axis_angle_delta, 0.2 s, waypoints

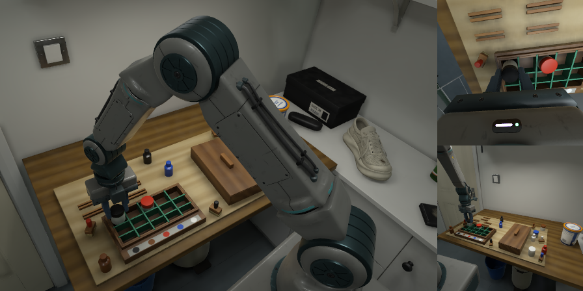R 530 177 78, 0 0 -100, -14 -99 0, 35. Base. Camera -8 389 787, 52 -55 -65, -67 -74 9

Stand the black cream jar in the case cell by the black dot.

position: 0.0 0.0 -1.3; rotation: 0.31 -0.93 0.18 0.2; gripper: 3.1
base: 0.0 0.0 0.0
